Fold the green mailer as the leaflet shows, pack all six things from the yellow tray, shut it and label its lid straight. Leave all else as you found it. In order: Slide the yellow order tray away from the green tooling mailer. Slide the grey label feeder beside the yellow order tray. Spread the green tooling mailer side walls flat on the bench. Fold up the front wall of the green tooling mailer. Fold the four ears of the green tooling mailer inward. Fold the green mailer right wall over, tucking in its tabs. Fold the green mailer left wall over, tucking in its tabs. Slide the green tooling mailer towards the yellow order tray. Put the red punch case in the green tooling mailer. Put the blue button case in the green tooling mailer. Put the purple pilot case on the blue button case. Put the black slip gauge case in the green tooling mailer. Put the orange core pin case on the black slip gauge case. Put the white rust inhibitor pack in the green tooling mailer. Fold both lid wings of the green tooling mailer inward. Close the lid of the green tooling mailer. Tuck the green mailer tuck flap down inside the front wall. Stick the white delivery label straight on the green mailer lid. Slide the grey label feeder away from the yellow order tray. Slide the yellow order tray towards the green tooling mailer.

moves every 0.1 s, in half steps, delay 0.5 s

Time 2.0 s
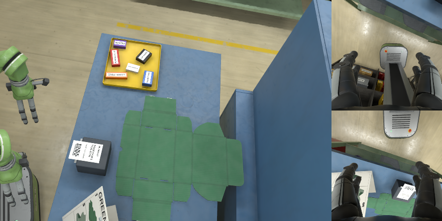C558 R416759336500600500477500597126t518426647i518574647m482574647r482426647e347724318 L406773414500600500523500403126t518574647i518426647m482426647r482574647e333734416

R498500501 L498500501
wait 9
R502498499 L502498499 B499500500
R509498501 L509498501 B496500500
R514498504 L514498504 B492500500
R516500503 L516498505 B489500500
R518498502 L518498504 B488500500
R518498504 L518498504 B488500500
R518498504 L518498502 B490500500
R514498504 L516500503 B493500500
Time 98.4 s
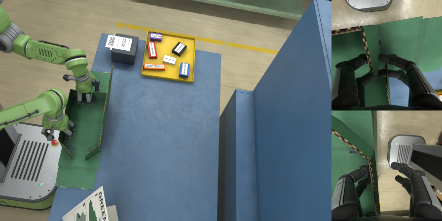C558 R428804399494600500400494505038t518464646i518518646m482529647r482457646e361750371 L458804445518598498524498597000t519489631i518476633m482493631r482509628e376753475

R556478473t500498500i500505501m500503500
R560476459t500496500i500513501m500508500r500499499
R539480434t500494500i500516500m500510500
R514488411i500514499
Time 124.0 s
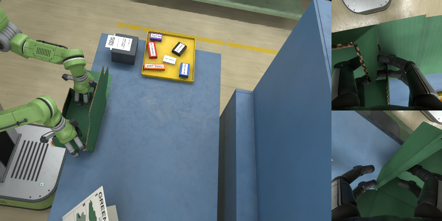C558 R454795384545589493455529585054t519468631i518538636m482532631r482469631e353752371 L456807445518598495531499595000t519487627i518474633m482494629r482510628e374753476

R502530499496494501500i500495499
R501538502495492504500
R501540502496492506500r500502503
R502536499r500505505
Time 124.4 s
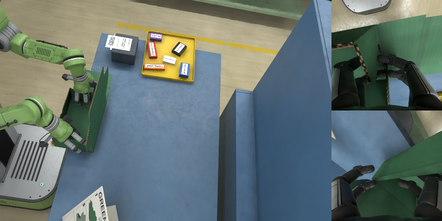C558 R454793385556583493444543571054t519468631i518539636m482532631r482469631e346751368 L456807445518598495531499595000t519487627i518474633m482494629r482510628e374753476

R501528497500502506500r500507507
R503516495505508509500i500498501r500509508
R501500491514516510500r500510508
R501488489522528514500r500510507
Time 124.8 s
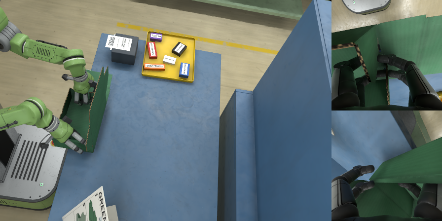C558 R455796385558581493441547566051t519468631i518535635m482532631r482464627e346751367 L456807445518598496531499595000t519487627i518474633m482494629r482510628e374753476

R500500494529544528500i500498500r500509504
R499516498533560542500r500507501
R495526504536570549500r500504499
R492526507531572549500r500499497
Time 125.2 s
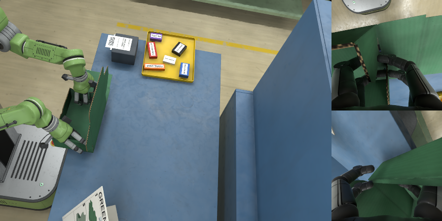C558 R454796385558581493443547567050t519468631i518535635m482532631r482463628e345751367 L456807445518598495531499595000t519487627i518474633m482494629r482510628e374753476

R487528504525570542500r500496497
R483526499518564534500i500500499r500495497
R487516500509540520500
Ri500501500
